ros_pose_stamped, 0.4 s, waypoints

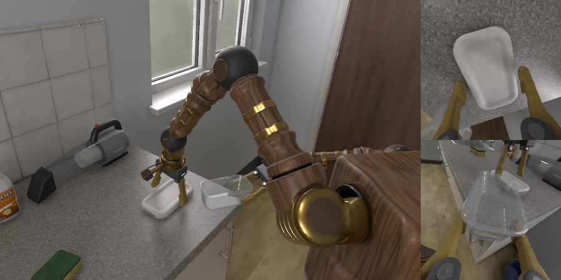R 435 246 23, -16 90 -41, 98 18 0, 80. L 442 471 36, 15 5 -99, 69 71 15, 100. Camera -372 520 677, 86 -18 -48, -17 -98 6
right_pose: {position: {x: 0.4346, y: 0.2464, z: 0.0228}, orientation: {x: -0.539, y: -0.643, z: -0.348, w: 0.419}}
right_gripper: {position: 0.0797}
left_pose: {position: {x: 0.4417, y: 0.4709, z: 0.0361}, orientation: {x: 0.379, y: 0.922, z: 0.053, w: 0.062}}
left_gripper: {position: 0.1000}

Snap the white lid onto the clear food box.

right_pose: {position: {x: 0.4346, y: 0.2464, z: 0.0227}, orientation: {x: -0.539, y: -0.643, z: -0.348, w: 0.419}}
right_gripper: {position: 0.0680}
left_pose: {position: {x: 0.4469, y: 0.4754, z: 0.0251}, orientation: {x: 0.380, y: 0.924, z: 0.015, w: 0.042}}
